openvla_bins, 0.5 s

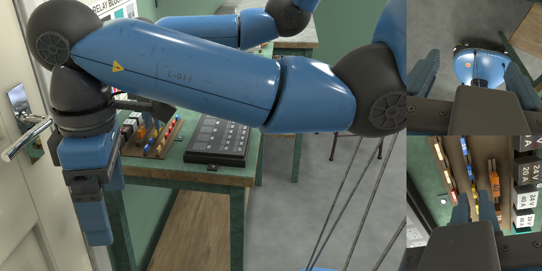R -127 -33 910, 5 86 51, -98 -7 21, 16. L -127 94 472, 4 86 51, -5 -51 86, 94. Base. Camera 1303, -4 -86 -51

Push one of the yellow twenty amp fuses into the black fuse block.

128 145 138 128 128 128 43 128 128 128 128 128 128 255 128 128 128
